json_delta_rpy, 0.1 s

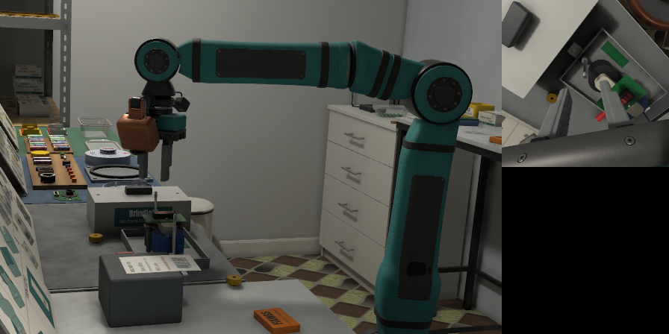R 563 -72 139, 0 1 -100, -87 50 1, 36. Base. Camera 708 1407 465, -22 -95 -20, -98 21 6

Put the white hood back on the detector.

{"arm": {"position": {"x": 3.2, "y": -18.6, "z": 0.1}, "rotation": {"roll": 0.0, "pitch": -0.1, "yaw": -8.7}}}
